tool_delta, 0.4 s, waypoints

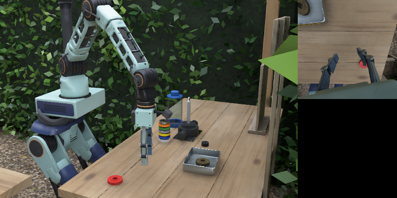R -13 500 1060, 0 100 1, -17 1 -98, 72. Base. Camera 1344, 0 26 96, 100 1 0

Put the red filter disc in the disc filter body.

R403558523500499500500 B500500500
